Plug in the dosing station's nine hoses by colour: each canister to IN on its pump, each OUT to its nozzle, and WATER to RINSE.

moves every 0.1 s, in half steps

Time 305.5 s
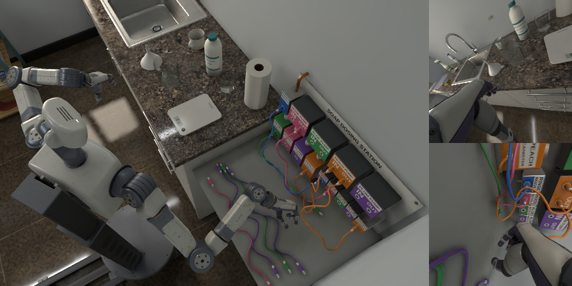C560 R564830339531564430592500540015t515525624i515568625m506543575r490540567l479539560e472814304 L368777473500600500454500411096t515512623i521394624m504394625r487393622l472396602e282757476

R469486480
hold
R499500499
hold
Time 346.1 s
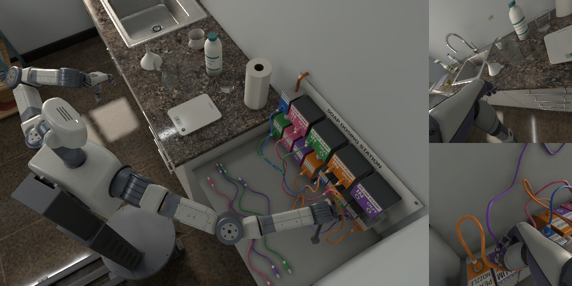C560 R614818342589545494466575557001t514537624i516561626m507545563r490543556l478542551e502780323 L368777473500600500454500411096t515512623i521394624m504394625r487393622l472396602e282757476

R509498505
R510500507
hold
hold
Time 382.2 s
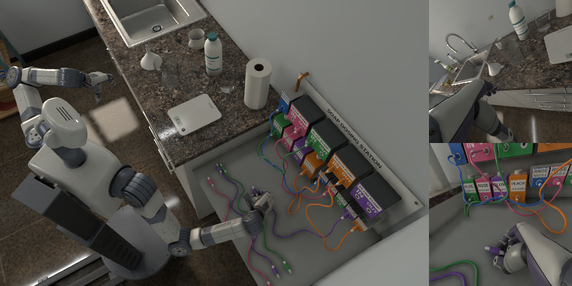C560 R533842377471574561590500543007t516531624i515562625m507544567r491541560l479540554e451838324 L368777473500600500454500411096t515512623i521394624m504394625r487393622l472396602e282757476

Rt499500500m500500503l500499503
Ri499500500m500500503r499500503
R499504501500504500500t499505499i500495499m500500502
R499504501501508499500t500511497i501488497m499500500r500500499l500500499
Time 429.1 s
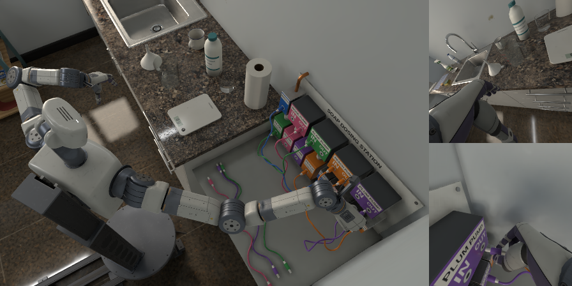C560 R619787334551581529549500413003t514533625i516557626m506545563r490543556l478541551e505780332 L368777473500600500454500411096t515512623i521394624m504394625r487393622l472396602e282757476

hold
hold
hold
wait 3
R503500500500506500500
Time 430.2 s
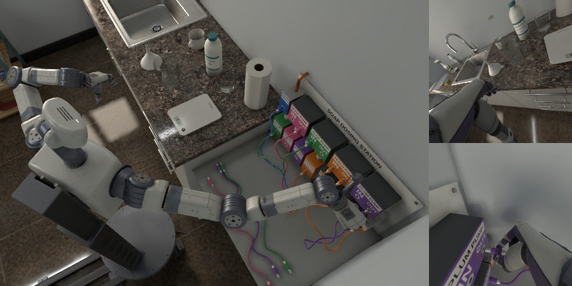C560 R620787334553582524540500409003t514533625i516557626m506545563r490543556l478541551e506777337 L368777473500600500454500411096t515512623i521394624m504394625r487393622l472396602e282757476

R507498504
R509500505
R509500505
R506500505
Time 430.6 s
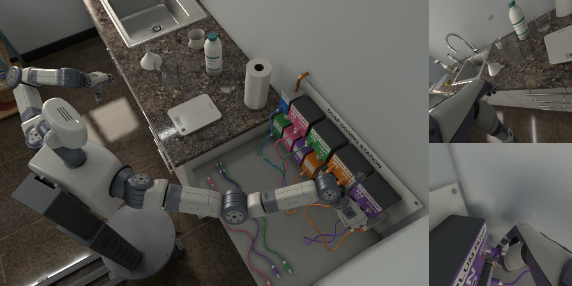C560 R622787335553581523539500408003t514533625i516557626m506545563r490543556l478541551e507775340 L368777473500600500454500411096t515512623i521394624m504394625r487393622l472396602e282757476

hold
hold
Rt503523492
hold
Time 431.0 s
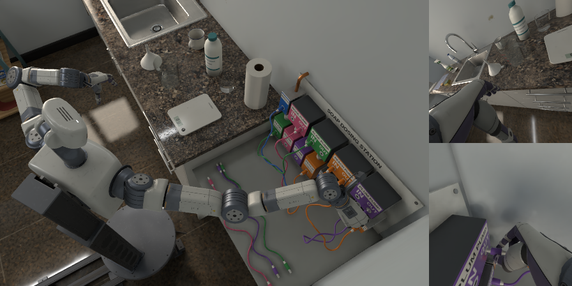C560 R622787335553581523539500408003t514533625i516557626m506545563r490543556l478541551e507775340 L368777473500600500454500411096t515512623i521394624m504394625r487393622l472396602e282757476

hold
hold
R504500504t504528489i506472487
R506500508t504529488i506471486
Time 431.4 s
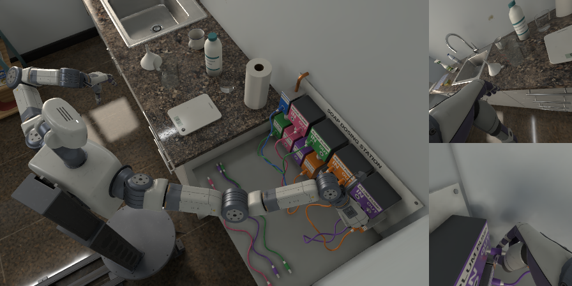C560 R622787335553581523539500408003t513533625i516557626m506545563r490543556l478541551e507774341 L368777473500600500454500411096t515512623i521394624m504394625r487393622l472396602e282757476

R508502515i506470486
R510504519t505529488
R510506519
R511504518
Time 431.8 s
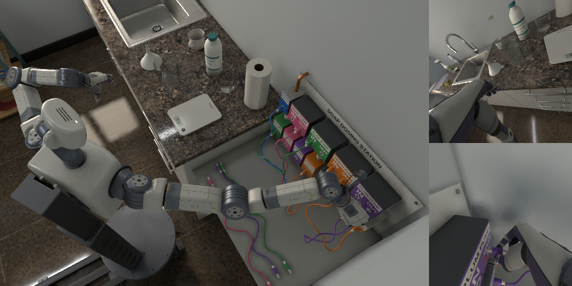C560 R623787336553582522538500408002t512535624i516559627m506545563r490543556l478541551e508772343 L367777472500600500454500411096t515512623i521394624m504394625r487393622l472396602e282757476

hold
Rt507526490
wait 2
R507506517t509525490i506468485
R507506519
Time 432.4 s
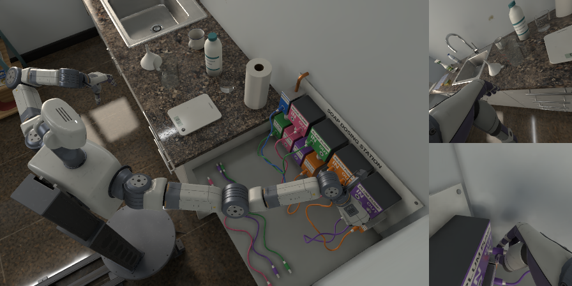C560 R623787337553582522538500408001t511536624i515559627m506545563r490543556l478541551e508771344 L367777472500600500454500411096t515512623i521394624m504394625r487393622l472396602e282757476

hold
hold
hold
hold
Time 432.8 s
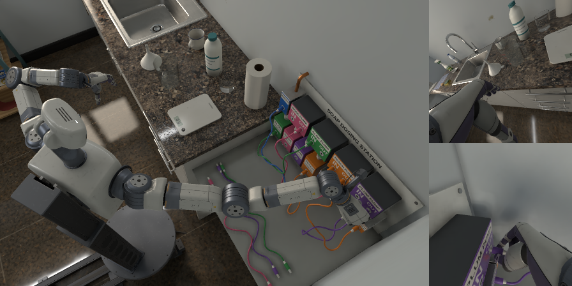C560 R623787337553582522538500408002t512536624i516559627m506545563r490543556l478541551e508771344 L367777472500600500454500411096t515512623i521394624m504394625r487393622l472396602e282757476

hold
hold
hold
hold
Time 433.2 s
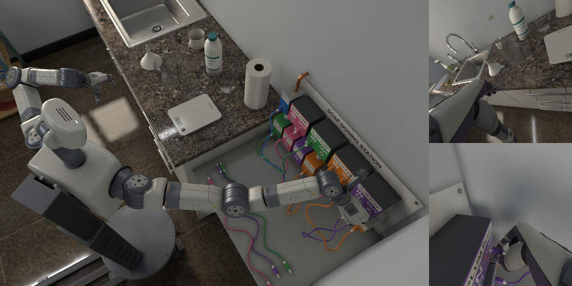C560 R623787337553582522538500408002t512536624i516559627m506545563r490543556l478541551e508771344 L367777472500600500454500411096t515512623i521394624m504394625r487393622l472396602e282757476

hold
hold
hold
R504502504t506517495i504478492
R505500497t502504499i501495499
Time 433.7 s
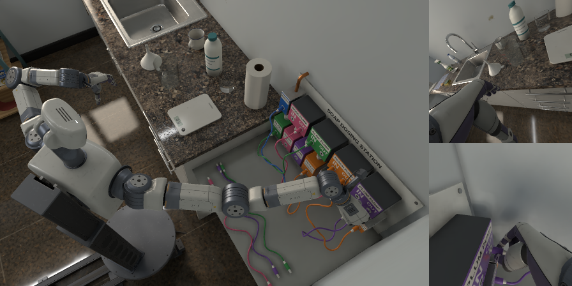C560 R623787337553582522538500408002t513535624i516559627m506545563r490543556l478541551e508772344 L367777472500600500454500411096t515512623i521394624m504394625r487393622l472396602e282757476

R505500497t500499500i499502500
R504502498t500497500i499504500
R495506493500494500500t501495500i498508499m500500501r500499501l500500501
R484506488500488500500t503493499i499508498m500498504r500498504l500499503
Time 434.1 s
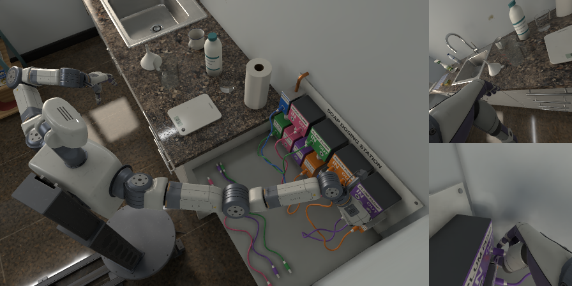C560 R624787337553581523539500408006t512532624i516562627m506545563r490543556l478541551e508773342 L368777473500600500454500411096t515512623i521394624m504394625r487393622l472396602e282757476

R476506484500484497500t503493500i499504499m500497506l501497504e486544431
R477502487500484497500t502498500i500500499m500499505r500498507l501498505e484534434
R485500492500490500500t501502500i500498500m500500503r500499505l500499503e488514460
Rm500500502r500500504l500500502e497502489
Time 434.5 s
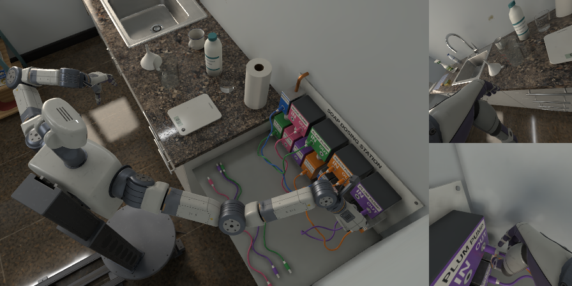C560 R619788334552581528549499413013t515526624i515567626m506543569r490540563l479539556e504779331 L368777472500600500454500411096t515512623i521394624m504394625r487393622l472396602e282757476

Ri500498500m500500502r500500502l500500502
Rm500500502r500500502
Rm500500502
Rm500500502l501500502
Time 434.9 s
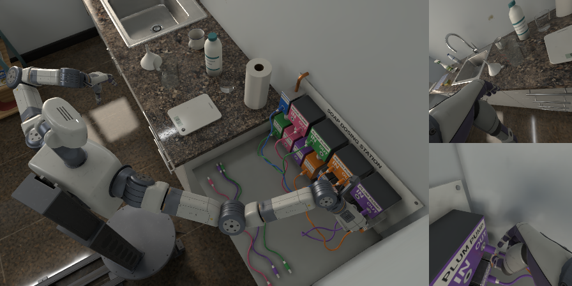C560 R619788334551581528549500413010t515528624i515565626m506543571r490540565l478539558e504779331 L368777473500600500454500411096t515512623i521394624m504394625r487393622l472396602e282757476

Rm500500502r500500501
Rm500500502
R499500501t500504500i501494500m500501503
R499502501m500501502
R496502502i501494500
